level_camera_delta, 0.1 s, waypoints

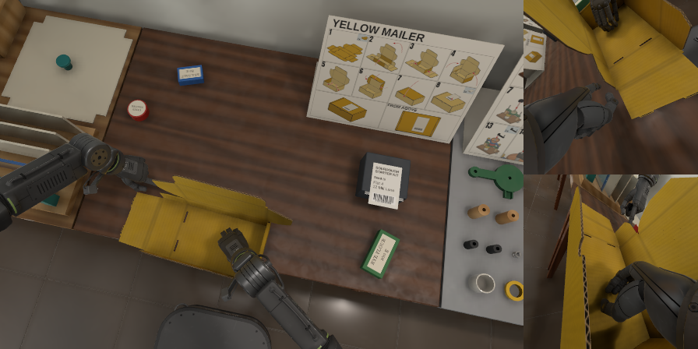R -84 1038 99, 0 100 1, -59 -1 81, 15, tips 14 29 101, 17 53 102, 4 60 103, -10 67 102, -23 68 92. L -346 1000 279, -30 95 1, -95 -30 2, 0, tips 36 -67 75, 22 -121 81, 4 -30 60, -8 -28 54, -17 -29 51. Base. Camera 1830, 0 96 29, 100 0 0

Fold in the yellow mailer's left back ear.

R500504500499501499523t499486503i500511503m500506502r500500500l500500500 L475515490499488514500t500500500i500501500m500500500r500500501l501501501 B500500500
